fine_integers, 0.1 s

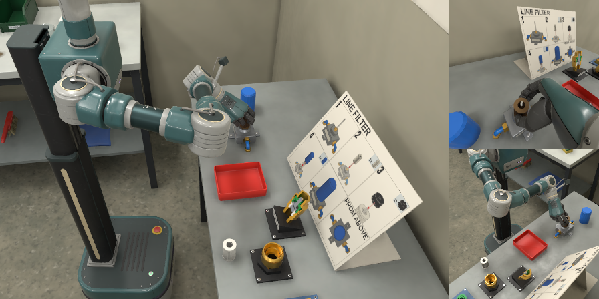R 503 86 92, 33 40 -85, 77 -64 0, 31, tips 15 23 125, 24 68 126, 6 69 126, -10 40 66, -22 39 59. Base. Camera 425 -958 968, 1 71 -70, 100 0 1
50251,8618,9192,-25595,-11951,-7173,3092,1450,2250,12457,2420,6815,12591,632,6868,12591,-961,4029,6573,-2151,3908,5915,0,0,0

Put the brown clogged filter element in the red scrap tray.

50243,8631,9166,-25595,-11957,-7168,1591,1602,3281,12200,2314,6433,12433,632,6376,12387,-961,4029,6373,-2113,3948,5890,-13,-14,1
